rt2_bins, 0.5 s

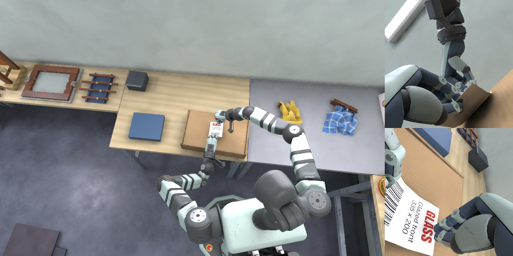R 609 2 119, 0 0 -100, 65 76 0, 0, tips 13 34 104, 20 41 105, 5 40 105, -9 35 51. L 524 45 126, 75 -32 -58, -56 17 -81, 0, tips 13 -35 104, 20 -42 104, 5 -42 104, -8 -37 47. Base. Camera 65 202 1397, 39 -3 -92, -17 -98 -4

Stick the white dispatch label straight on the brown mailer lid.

0 128 132 116 129 127 130 255 128 128 128 128 128 128 128 128 128 128 128 128 128 128 128 128 128 128 255 128 128 128 128 128 128 128 128 128 128 128 128 128 128 128
